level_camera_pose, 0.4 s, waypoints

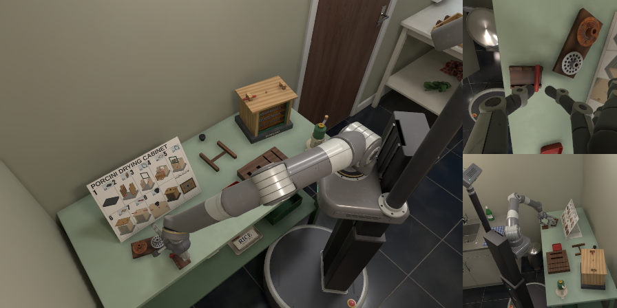R -236 1286 574, -14 97 19, -60 -23 77, 19, tips 0 -23 175, 30 124 157, 0 20 178, -30 124 158. Base. Camera 1357, -1 77 64, 100 1 0
R441821394486597519440477577019t500500500i500500500m500500500r500500500 B500500500

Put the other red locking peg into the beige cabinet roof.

R441831394486597518441478578019r500501499
